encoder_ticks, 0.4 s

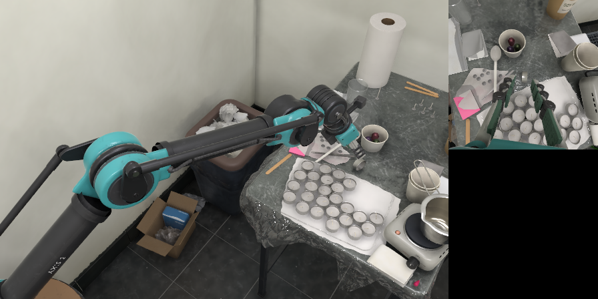R joints 22 53 103 -4 59 7, 1108 -411 100, 46 -24 -86, -47 -88 0, 36. Camera 292 -620 993, 51 42 -75, 60 -80 -4
2294,2648,3220,2008,2721,2130,36

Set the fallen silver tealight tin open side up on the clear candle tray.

2297,2656,3226,2017,2721,2113,36
